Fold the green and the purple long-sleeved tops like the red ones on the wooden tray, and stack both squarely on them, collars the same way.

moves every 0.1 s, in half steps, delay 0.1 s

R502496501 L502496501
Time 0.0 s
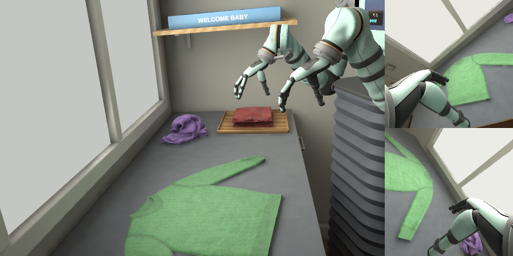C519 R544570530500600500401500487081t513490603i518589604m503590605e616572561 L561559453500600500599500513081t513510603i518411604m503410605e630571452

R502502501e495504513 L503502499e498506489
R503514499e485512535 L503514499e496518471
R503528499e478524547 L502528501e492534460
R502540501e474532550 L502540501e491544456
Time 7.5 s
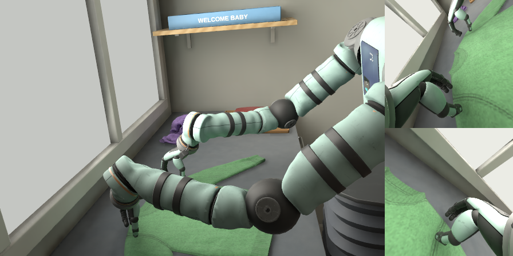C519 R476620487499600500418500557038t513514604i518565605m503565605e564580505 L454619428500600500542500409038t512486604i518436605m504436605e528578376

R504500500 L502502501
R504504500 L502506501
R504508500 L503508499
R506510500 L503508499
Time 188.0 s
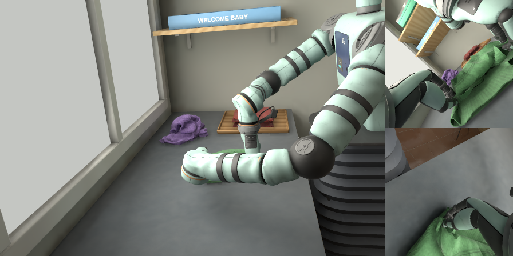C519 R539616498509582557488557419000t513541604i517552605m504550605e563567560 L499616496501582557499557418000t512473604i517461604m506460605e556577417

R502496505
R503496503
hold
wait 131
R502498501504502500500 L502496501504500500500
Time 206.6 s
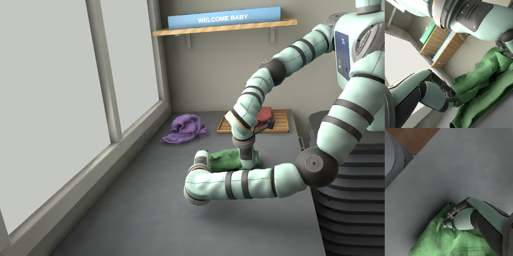C519 R537616498523552582486585450000t513540604i517552605m504550605e562553536 L499614496501561579499579439000t512473604i517461604m506460605e563587427

Rt500491500i500499500m500502500 Lt501498499i500490501m499490500
Rt500485500i500502500m500504500 Lt501503500i500486501m500488500
Rt500484500i500503501 Li500486500m500489500
Rt500489500 Lt501505501i500491500
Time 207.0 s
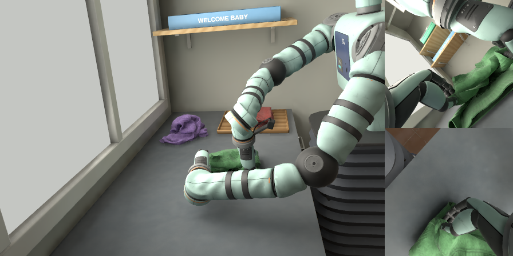C519 R537616498523552582486585450008t513531604i518552605m504552605e562553536 L499614496501561579499579439010t512472604i518451605m504450605e563587427

Rt500496500 Lt500502500i500497500m500498500
hold
Ri500499500 Li500501500
Li500501500
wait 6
R503492497497500501500e498488495 L502492494
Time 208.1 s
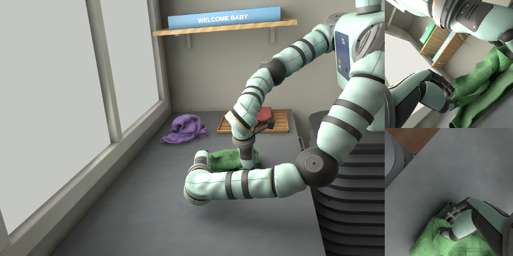C519 R537616498523552582486585450016t513524604i518553606m504554605e562553536 L499614496501561579499579439016t513475604i518446605m504446605e563587427

R502488490493500502500e495480496 L502488488498500499500e504500495
R498482482489500502500e491478501 L502482477494500500500e508502490
R499476480483500504500e486474508 L501476468489500500500e506500483
R501472487481500506500e481468527 L499470463487500501500e504492478
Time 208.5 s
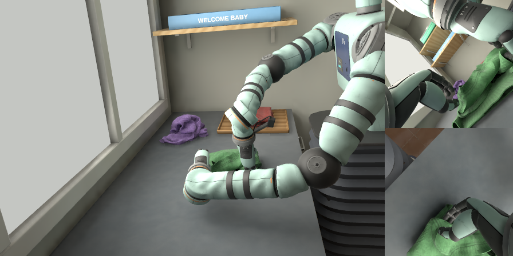C519 R537614496523556579485583446016t513524604i518553606m504554605e561549536 L499612493501563578499578437016t513475604i518446605m504446605e564588425

R503472497481500506500e478472541 L497470463485498501500e500486472
R506470502478500507500e477474549 L494472466483496500500
R507470505476500506500e479478554 L494470466481496499500
R509468505476500506500 L494470466478494500500
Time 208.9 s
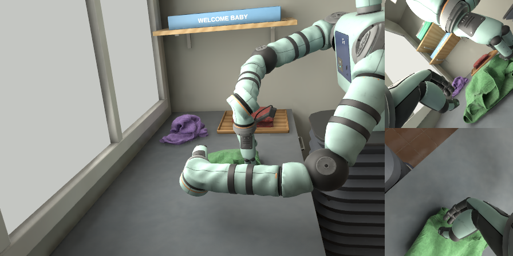C519 R537609494519569570481573434016t513524604i518553606m504554605e556543545 L498607484500572570500570428016t513475604i518446605m504446605e565585418

R511468506476502506500 L493470467477492500500
R512468507476502506500 L493470467475490499500
R512466507476500506500 L491472467473490498500
R514468509476500506500 L488472470471488498500
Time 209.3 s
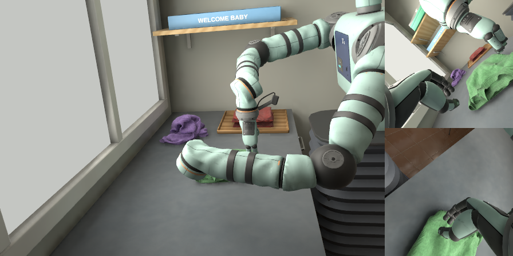C519 R538603494516581556478558422016t513524604i518553606m504554605e552539558 L496602476497583555505556417016t513475604i518446605m504446605e564579409

R515470512478500507500 L488474474471488498500
R511476511483500504500 L493480480477490498500
R508484507489500502500 L496486488485494499500
R505492504 L498490495494496500500
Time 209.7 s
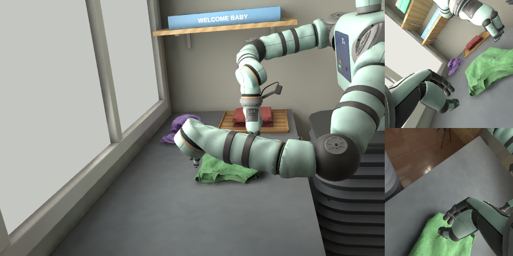C519 R540598495511589543476545414016t513524604i518553606m504554605e552539569 L493598470495592539513539409016t513475604i518446605m504446605e563570403

hold
hold
R504496501
hold
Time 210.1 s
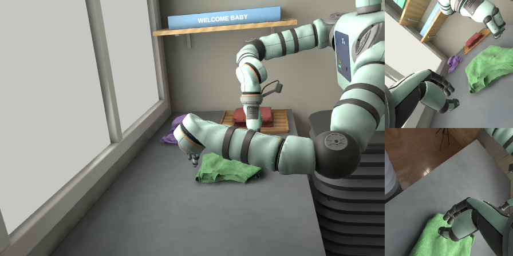C519 R541597496511591540475542412016t513524604i518553606m504554605e552539571 L492597468494594534516535408016t513475604i518446605m504446605e562569402

hold
hold
R504498512496500500500
R507498526493502502500
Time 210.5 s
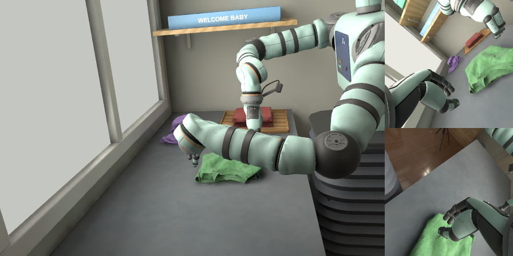C519 R541597496511591540476541412016t513524604i518553606m504554605e552539571 L492597468494594534515535408016t513475604i518446605m504446605e562569402

R512496547490502503500
R516496566488502504500
R517496575485504505500
R518496577483504504500
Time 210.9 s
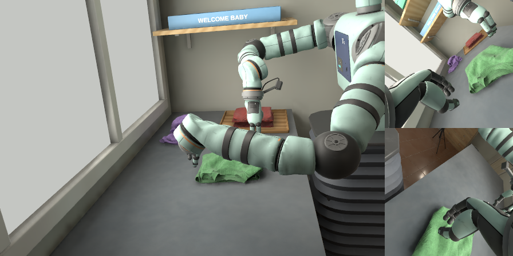C519 R543597507509594531473533410016t513524604i518553606m504554605e555541584 L492597468494594534515535408016t513475604i518446605m504446605e562569402

R518496577483504504500
R518496577485504505500e557522592
R518496577485502505500
R518496577485502505500
